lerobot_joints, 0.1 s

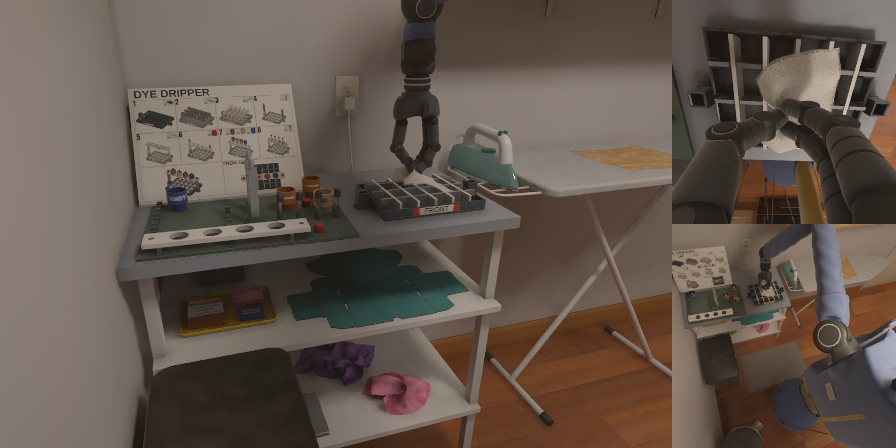R joints 50 117 -111 93 -33 14 -105, 42 -968 99, -3 1 -100, -100 8 3, 0, tips 0 -8 176, 15 5 178, -15 6 178. Torso joints 922. Base. Camera 619 -34 402, -34 -86 -39, -93 37 0
{"j1.pos": 50.0, "j2.pos": 117.0, "j3.pos": -110.9, "j4.pos": 93.4, "j5.pos": -33.5, "j6.pos": 13.9, "j7.pos": -105.0, "grip.pos": 0, "thumb_x.pos": 0.0, "thumb_y.pos": -7.5, "thumb_z.pos": 176.4, "index_x.pos": 15.2, "index_y.pos": 5.2, "index_z.pos": 177.5, "middle_x.pos": -15.2, "middle_y.pos": 5.6, "middle_z.pos": 178.2, "t1.pos": 922.5, "forward.pos": 0.0, "left.pos": 0.0, "turn_left.pos": 0.0}

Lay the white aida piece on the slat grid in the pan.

{"j1.pos": 52.1, "j2.pos": 116.1, "j3.pos": -111.5, "j4.pos": 92.8, "j5.pos": -33.4, "j6.pos": 13.3, "j7.pos": -104.7, "grip.pos": 0, "thumb_x.pos": 0.0, "thumb_y.pos": 18.9, "thumb_z.pos": 161.0, "index_x.pos": 15.2, "index_y.pos": -13.5, "index_z.pos": 167.5, "middle_x.pos": -15.2, "middle_y.pos": -16.1, "middle_z.pos": 167.4, "t1.pos": 922.0, "forward.pos": 0.0, "left.pos": 0.0, "turn_left.pos": 0.0}
